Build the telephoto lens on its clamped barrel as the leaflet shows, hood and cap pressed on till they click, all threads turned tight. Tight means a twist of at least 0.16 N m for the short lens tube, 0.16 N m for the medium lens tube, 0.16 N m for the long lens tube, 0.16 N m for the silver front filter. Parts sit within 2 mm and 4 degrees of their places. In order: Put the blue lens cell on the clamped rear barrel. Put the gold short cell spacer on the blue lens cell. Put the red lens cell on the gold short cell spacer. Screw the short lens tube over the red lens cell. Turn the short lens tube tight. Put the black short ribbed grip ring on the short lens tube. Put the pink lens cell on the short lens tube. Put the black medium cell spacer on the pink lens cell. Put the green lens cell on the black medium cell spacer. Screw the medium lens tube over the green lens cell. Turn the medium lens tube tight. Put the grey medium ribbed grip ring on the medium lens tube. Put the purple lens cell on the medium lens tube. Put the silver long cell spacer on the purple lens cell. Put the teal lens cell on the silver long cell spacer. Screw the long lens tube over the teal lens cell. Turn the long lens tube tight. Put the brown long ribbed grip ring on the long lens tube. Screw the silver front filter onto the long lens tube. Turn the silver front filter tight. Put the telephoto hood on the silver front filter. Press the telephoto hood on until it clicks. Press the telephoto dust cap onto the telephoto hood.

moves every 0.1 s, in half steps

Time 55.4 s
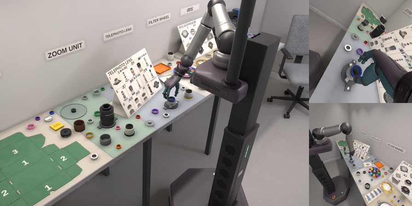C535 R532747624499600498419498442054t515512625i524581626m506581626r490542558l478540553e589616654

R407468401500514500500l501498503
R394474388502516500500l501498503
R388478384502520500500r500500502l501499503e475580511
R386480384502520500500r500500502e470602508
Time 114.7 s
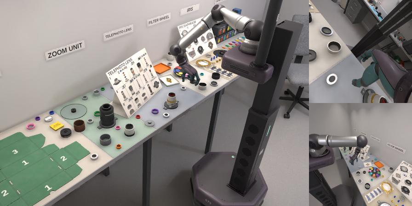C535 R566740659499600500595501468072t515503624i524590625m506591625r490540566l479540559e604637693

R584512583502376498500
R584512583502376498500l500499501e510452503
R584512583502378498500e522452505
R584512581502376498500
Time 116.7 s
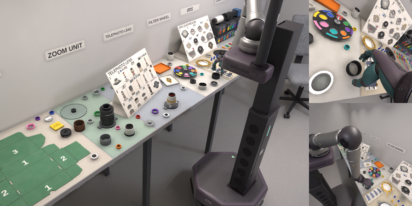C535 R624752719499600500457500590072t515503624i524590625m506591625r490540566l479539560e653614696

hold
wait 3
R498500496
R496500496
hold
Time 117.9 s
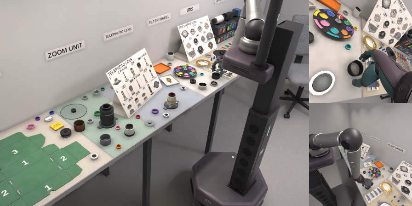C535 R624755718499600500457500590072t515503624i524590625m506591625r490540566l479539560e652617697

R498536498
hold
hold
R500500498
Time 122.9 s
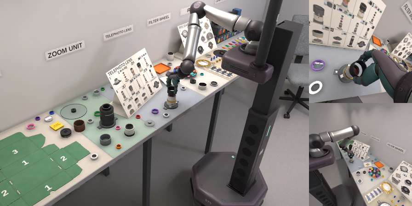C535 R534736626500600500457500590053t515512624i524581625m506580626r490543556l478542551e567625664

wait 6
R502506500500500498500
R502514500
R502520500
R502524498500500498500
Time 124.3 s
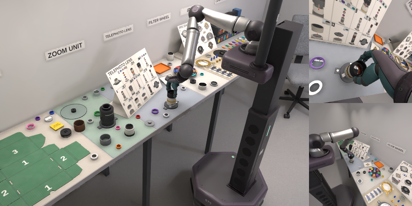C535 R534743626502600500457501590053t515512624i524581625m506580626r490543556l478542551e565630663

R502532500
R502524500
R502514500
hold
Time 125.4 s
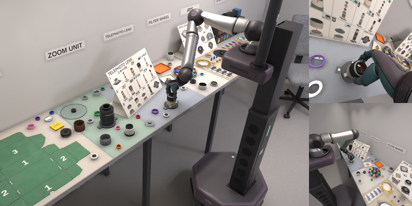C535 R534748626501600500458500591058t515509624i524583625m506582626r490543556l478542551e564634662

R502472500500498500500t500494500i500507500r500496504l501497503
R502452500t500496500m500505500r500499505l500499504
R504436500t500499500i500501500m500501500r500499503l500499503
R502434500r500500506l500500506e513452513
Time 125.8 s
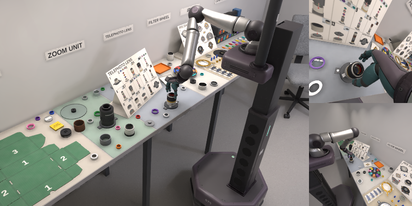C535 R534742626501600500457500590071t515504624i524590625m506590625r490541560l478540554e565629663

R504444500e512464509
R504466500r500499505
R502482500
hold
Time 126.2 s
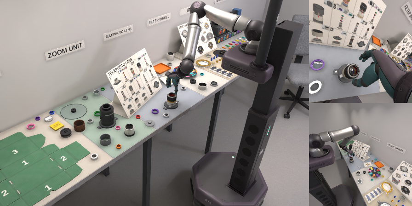C535 R534735626502600500457500590070t515504624i524589625m506590625r490540566l478540559e567624664

hold
hold
hold
B500503500
B500507500
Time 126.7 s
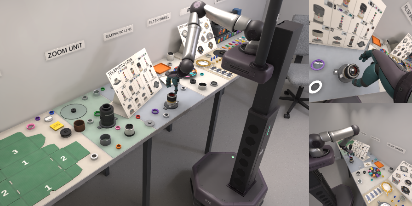C535 R533735626502600500457500590070t515504624i524589625m506590625r490540566l478540559e566624664

B501512500
B501517500
B502523500
B502528500
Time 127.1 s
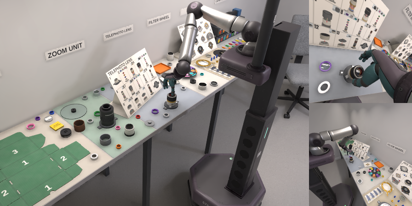C535 R527735621502600500457500590070t515504624i524589625m506590625r490540566l478540559e561624659

B502532500
B502536500
B502541500
B502545500
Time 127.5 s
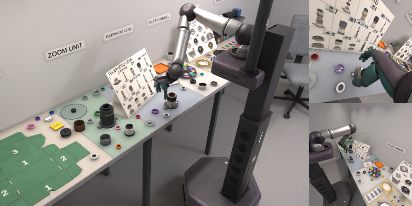C535 R515735609502600500457500590070t515504624i524589625m506590625r490540566l478540559e550624649

B503549500
B503552500
B503555500
B504558500
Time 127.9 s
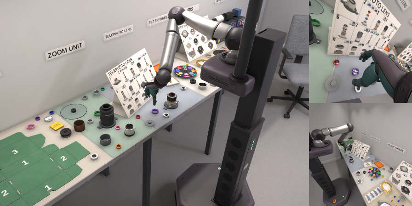C535 R499735594502600500457500590070t515504624i524589625m506590625r490540566l478540559e534624633

B504561500
B504564500
B504566500
B504568500
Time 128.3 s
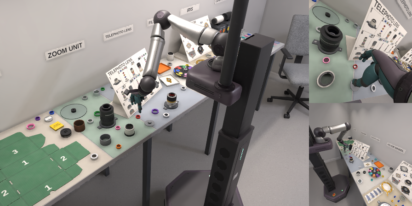C535 R478735574502600500457500590070t515504624i524589625m506590625r490540566l478540559e514624615

B504569500
B504570500
B504571500
B504571499
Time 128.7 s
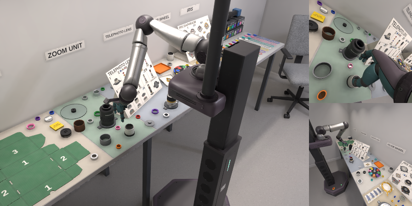C535 R456735554502600500457500590070t515504624i524589625m506590625r490540566l478540559e492624594

B504571499
B504570500
B504570500
B504568500
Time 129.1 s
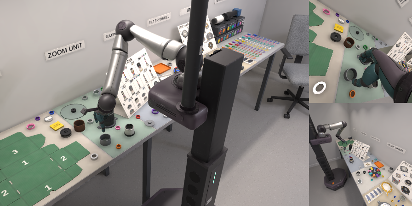C535 R434735533502600500457500590070t515504624i524589625m506590625r490540566l478540559e470624573

B504567500
B504565500
B504563500
B504560500
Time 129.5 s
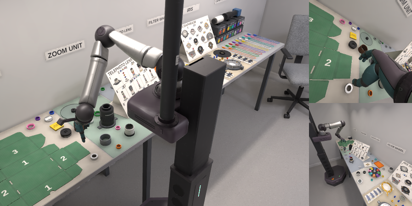C535 R414735514502600500457500590070t515504624i524589625m506590625r490540566l478540559e449624554

B503557500
B503554500
B503550500
B503547500
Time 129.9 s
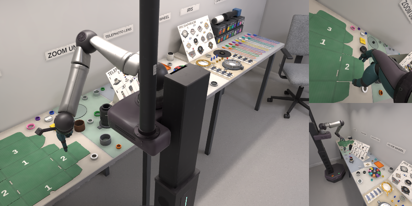C535 R397735498502600500457500590070t515504624i524589625m506590625r490540566l478540559e432624538

B503543500
B502538500
B502534500
B502529500
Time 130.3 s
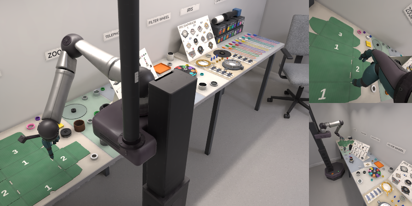C535 R385735487502600500457500590070t515504624i524589625m506590625r490540566l478540559e420624527

B502525500
B501520500
B500515500
B500510500
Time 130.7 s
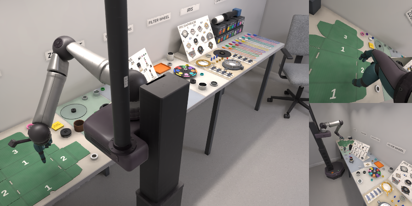C535 R379735482502600500457500590070t515504624i524589625m506590625r490540566l478540559e413624520

hold
hold
hold
hold
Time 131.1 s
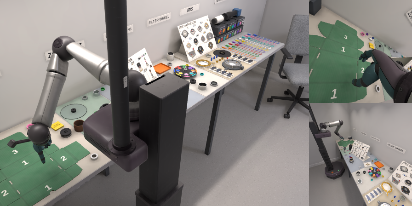C535 R379735482502600500457500590070t515504624i524589625m506590625r490540566l478540559e412624520

hold
R493502516500498500500t500504500i500496500m500498500
R482506537500494500500t500506500i500494500m500495500
R464512572500490502500i500494500
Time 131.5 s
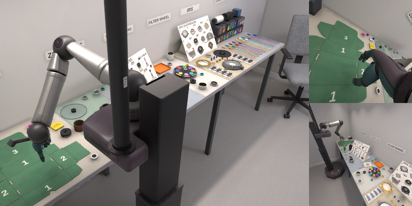C535 R377736485502600500456501590063t515508624i524585625m506587625r490540566l478540559e413623520

R449518597500486502500t500505500i500496500m500495500
R438522619500482502500t500502500i500499500m500499500e542494546
R431524630500480502500t501507500i500497500m500497500r500500499l501500499e542496544
R431524634500480502500t500502500i500498500m500499500r499500500l501500500e540504542
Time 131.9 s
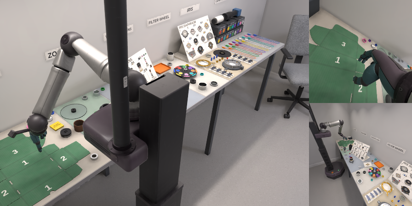C535 R367740504501600500447501585054t515513624i524581625m506583625r490540566l479540559e419622527

R429524636500480502500t500507500i499495500m500496500r500501499l500500499e534510536
R429522636500480502500t500498500i500501500m500499500r500500501l500499501e528514530
R429524636500480502500e521524523
R429524636500480502500r500500501e515526517
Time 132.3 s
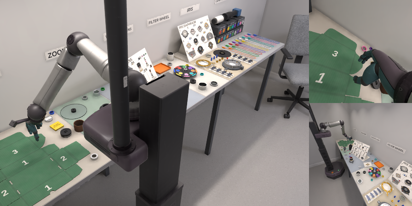C535 R354744526501600500438501578053t515513624i524581625m506582625r490540566l479539560e424624532

R429524636500480502500e507534510
R429524636500480502500e498546504
R429524634500482502500e496556500
R429522628500486502500
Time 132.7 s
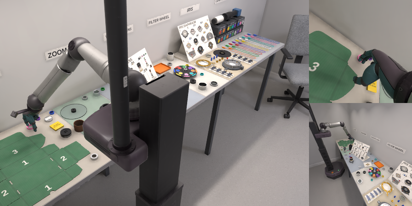C535 R342748548501600500430501571054t515512624i524582625m506582625r490540566l479539560e424630533

R434522619
R449524591
R467526560
R482522531
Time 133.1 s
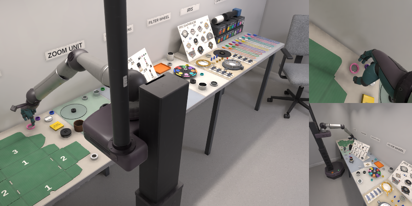C535 R334753563501600499428501569054t515512624i524582625m506582625r490540566l479539560e422642531

R493516514502500502500
hold
hold
R502500500
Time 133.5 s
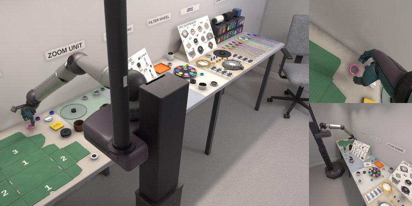C535 R333754564500600500428500569054t515512624i524582625m506582625r490540566l479539560e422646530

hold
hold
hold
R500522498
R498544498
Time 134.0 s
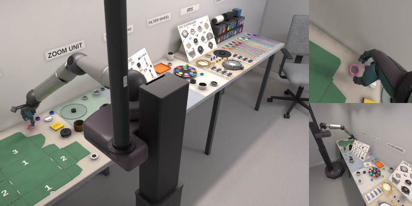C535 R333755564500600500428500569055t515512624i524582625m506582625r490540566l479539560e422647530

R498550498
R500536500
hold
hold
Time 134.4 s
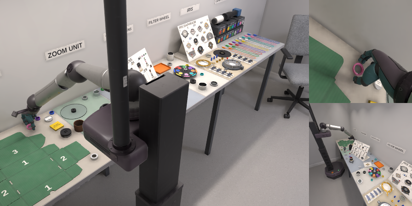C535 R332762564500600500428500569055t515512624i524582625m506582625r490540566l479539560e421654527

R502500498
hold
hold
hold
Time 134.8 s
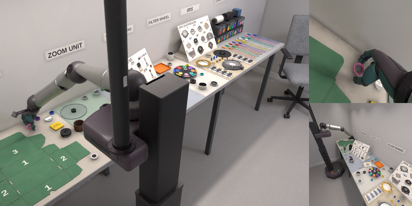C535 R332762564500600500428500569055t515512624i524582625m506582625r490540566l479539560e421655527

hold
hold
R504496498
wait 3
Rt500507500i500494500m500494500
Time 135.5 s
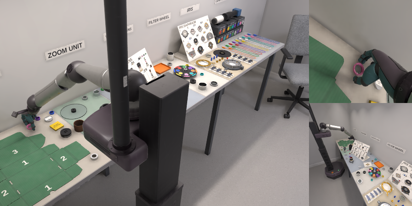C535 R332762564500600500428500569055t515512624i524582625m506582625r490540566l479539560e421654527

Rt500513500i500488500m500488500
Ri500488500m500488500
Rt500511500i500488500m500488500
Rt500502499i499501500m500499499
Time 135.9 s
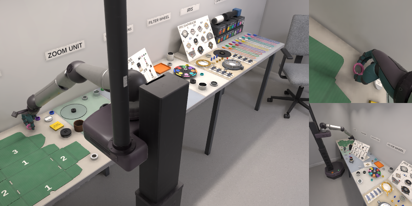C535 R332762564500600500428500569038t515519625i524572626m506573626r490540566l479539560e421654527

Rt501509498i499500499m500498498r500500498l500501498
Rt501515496i499498498m500496497r500500497l501500497
Ri499495499
R504494500t501514498i499492499m500492498r500500497l501501497
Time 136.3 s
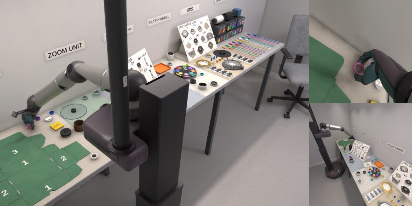C535 R332762564500600500428500569038t515521624i524574625m506574625r490540564l479539557e421654527

R508478500t500513498m500491498r500500497l501500497
R518456501
R552440501m500492498r500500497l500500498
R594432503e551380561
